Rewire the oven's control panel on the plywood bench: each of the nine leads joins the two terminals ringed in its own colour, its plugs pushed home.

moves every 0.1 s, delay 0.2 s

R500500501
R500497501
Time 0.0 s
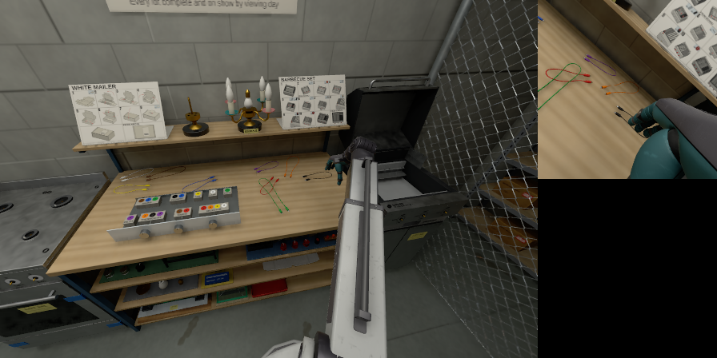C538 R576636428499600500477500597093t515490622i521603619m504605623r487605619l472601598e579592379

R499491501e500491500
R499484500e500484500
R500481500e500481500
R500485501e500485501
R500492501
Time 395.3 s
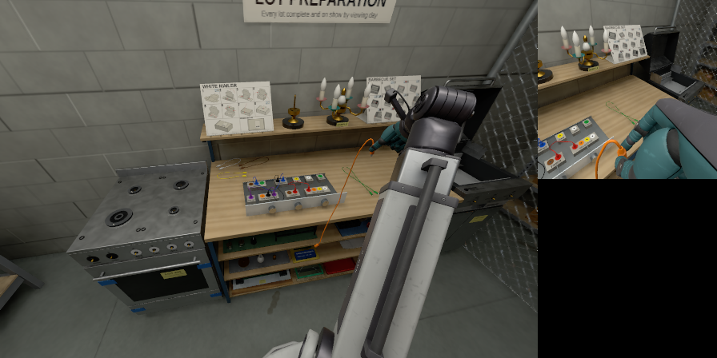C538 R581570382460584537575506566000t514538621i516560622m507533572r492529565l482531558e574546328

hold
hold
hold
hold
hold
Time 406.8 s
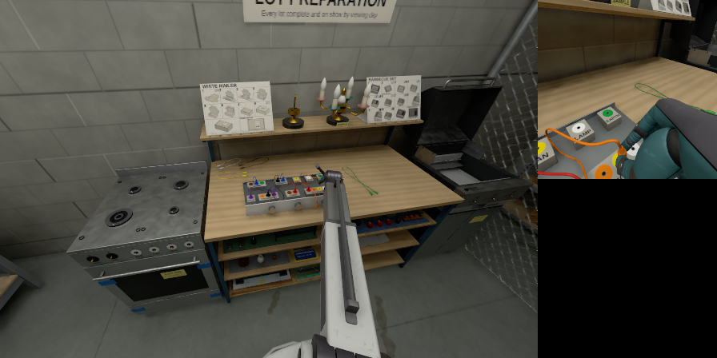C538 R576677471463583542576500565000t514539621i516560622m507533570r492529564l483531557e570635405

Ri501493498m500500501
Rm500500502l501500502
hold
hold
R500500499
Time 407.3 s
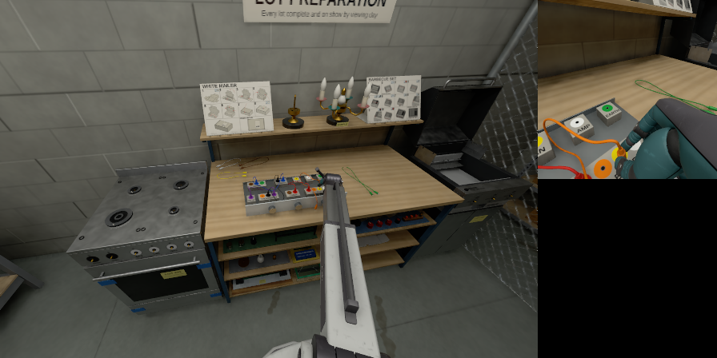C538 R576680471463583542576500565000t514538622i516559622m507533571r492529564l483531557e570638405

hold
hold
hold
R495504507501500503500t502513495i502489497r500501500l501500502
R491508513502499506500t502516493i502486496r500500499l501500501
R489511516502499508500m500500499
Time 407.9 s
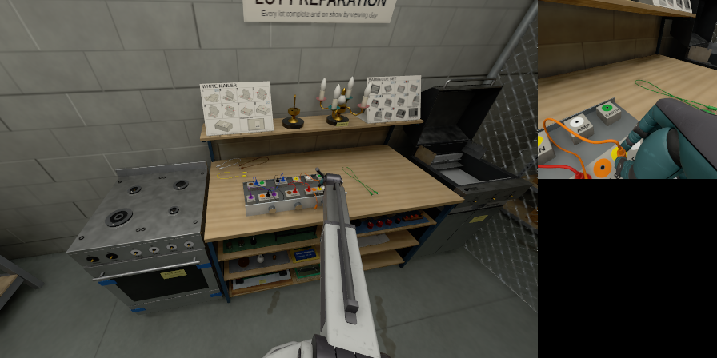C538 R576681471463583542576501565000t514538622i516559622m507533572r492529564l483531557e570638406

R490511514502500507500t503517493i503485495m500500498l501500500
R494510509501500504500l501500499
R498510503500500502500
R500508500
R500505500
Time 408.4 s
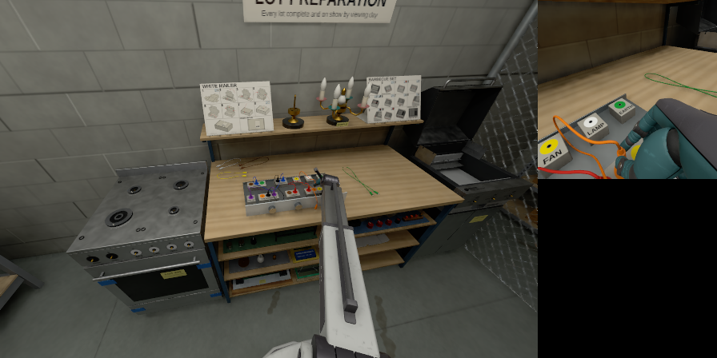C538 R571685477454577544575507566000t514539621i518559622m507533571r492529565l483531557e570643410

hold
R500501500
hold
hold
R500500501496500502500
R501501501492500503500t504515494i500486496r499500499
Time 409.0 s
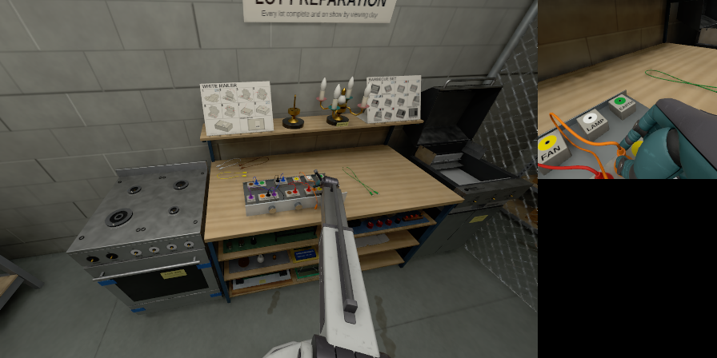C538 R571688477454577544575507566000t513539621i518559622m507533570r492529564l483531557e570645410

R501501501494500502500
R500502500498500501500
R500504500t505514494i502487496
R500505501i502488497
R500506501
